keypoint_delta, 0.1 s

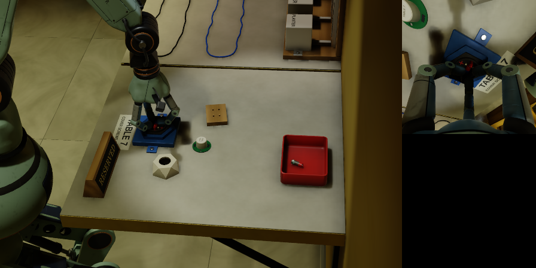R -173 1008 1234, 0 100 0, -99 0 16, 15, tips 0 -16 133, 13 8 132, -13 8 132. Base. Camera 1037, -4 65 76, 100 6 0

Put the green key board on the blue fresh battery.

R500498500504500499496500501t500501500i501500500m499500500 B500500500
